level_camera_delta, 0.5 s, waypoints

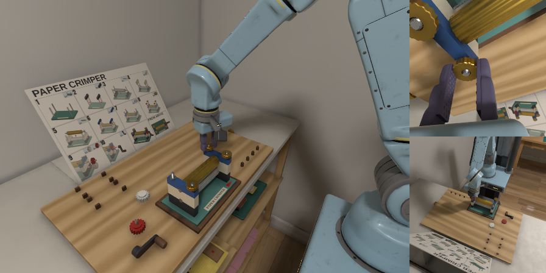R 9 345 513, 0 100 0, -83 0 -56, 25. Camera 1277, 1 52 85, 100 -2 0

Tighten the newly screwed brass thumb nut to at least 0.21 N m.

R500501514499633500475
